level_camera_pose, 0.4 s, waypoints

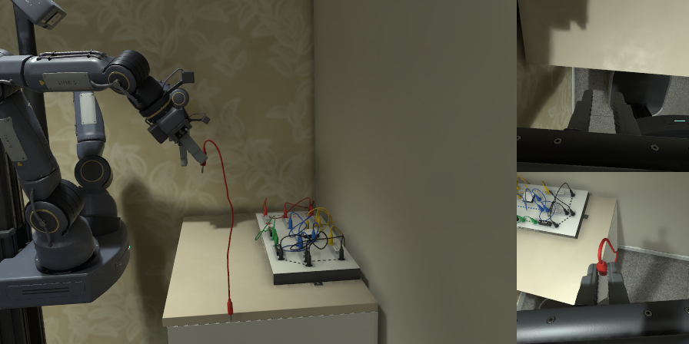R -130 170 1029, 54 79 27, 37 6 -93, 11. L -271 302 1710, 1 100 0, 9 0 -100, 25. Base. Camera 1371, -1 20 98, 100 3 0
R468543507554579527537506407011 L432576677501600500509500400025 B500500500

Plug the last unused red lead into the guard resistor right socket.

R467539507558576528543501410000
